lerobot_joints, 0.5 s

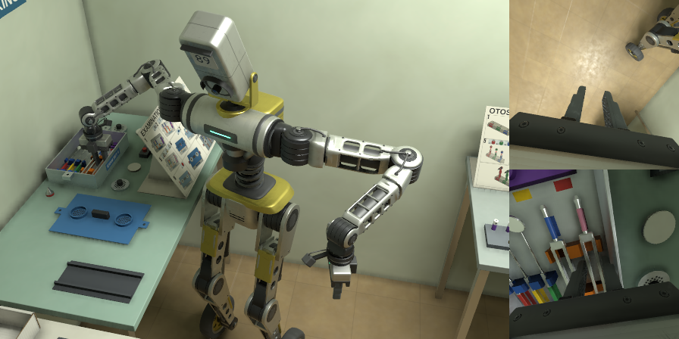R joints 98 131 -121 95 -96 69 -53, 71 -605 852, -3 5 -100, -33 94 6, 26. L joints 93 110 -105 124 -98 81 -44, 248 458 949, 1 0 -100, -85 -52 -1, 29. Torso joints 461. Base. Camera 1185 808 2105, -67 -43 -61, -53 85 -1
{"right_j1.pos": 97.5, "right_j2.pos": 131.4, "right_j3.pos": -120.6, "right_j4.pos": 95.2, "right_j5.pos": -96.1, "right_j6.pos": 68.9, "right_j7.pos": -53.1, "right_grip.pos": 23, "left_j1.pos": 93.1, "left_j2.pos": 110.0, "left_j3.pos": -104.6, "left_j4.pos": 123.6, "left_j5.pos": -97.8, "left_j6.pos": 80.6, "left_j7.pos": -44.0, "left_grip.pos": 27, "t1.pos": 461.4, "forward.pos": 0.0, "left.pos": 0.0, "turn_left.pos": 0.0}

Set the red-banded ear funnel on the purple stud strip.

{"right_j1.pos": 90.1, "right_j2.pos": 135.6, "right_j3.pos": -101.5, "right_j4.pos": 105.6, "right_j5.pos": -91.4, "right_j6.pos": 82.1, "right_j7.pos": -52.1, "right_grip.pos": 23, "left_j1.pos": 93.2, "left_j2.pos": 110.0, "left_j3.pos": -104.4, "left_j4.pos": 123.7, "left_j5.pos": -97.6, "left_j6.pos": 80.9, "left_j7.pos": -44.0, "left_grip.pos": 27, "t1.pos": 459.9, "forward.pos": 0.0, "left.pos": 0.0, "turn_left.pos": 0.0}
